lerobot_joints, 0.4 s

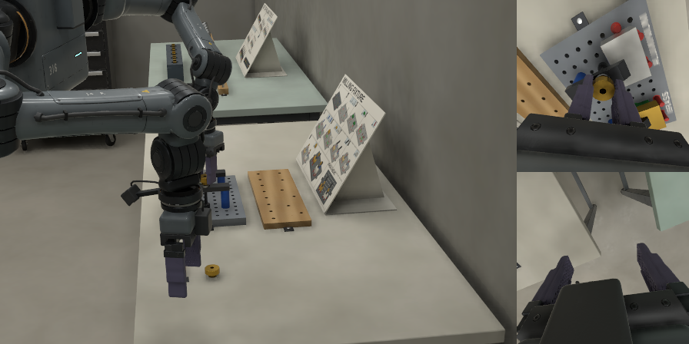R joints 74 67 -85 113 -84 -9 136, 401 -355 199, 0 0 -100, 0 -100 0, 94. L joints 74 69 -110 127 -64 -25 -150, 289 318 106, 0 0 -100, -92 39 0, 29. Torso joints 570. Base. Camera 685 -1424 793, -14 92 -35, 99 14 -2
{"right_j1.pos": 74.4, "right_j2.pos": 67.2, "right_j3.pos": -85.2, "right_j4.pos": 113.5, "right_j5.pos": -83.5, "right_j6.pos": -9.3, "right_j7.pos": 135.5, "right_grip.pos": 100, "left_j1.pos": 74.1, "left_j2.pos": 69.4, "left_j3.pos": -109.9, "left_j4.pos": 126.6, "left_j5.pos": -64.1, "left_j6.pos": -24.8, "left_j7.pos": -150.5, "left_grip.pos": 31, "t1.pos": 569.6, "forward.pos": 0.0, "left.pos": 0.0, "turn_left.pos": 0.0}

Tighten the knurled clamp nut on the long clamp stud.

{"right_j1.pos": 74.4, "right_j2.pos": 67.2, "right_j3.pos": -85.2, "right_j4.pos": 113.5, "right_j5.pos": -83.5, "right_j6.pos": -9.3, "right_j7.pos": 135.5, "right_grip.pos": 100, "left_j1.pos": 74.1, "left_j2.pos": 69.7, "left_j3.pos": -110.0, "left_j4.pos": 126.7, "left_j5.pos": -63.8, "left_j6.pos": -24.7, "left_j7.pos": -167.4, "left_grip.pos": 0, "t1.pos": 569.6, "forward.pos": 0.1, "left.pos": 0.0, "turn_left.pos": 0.0}
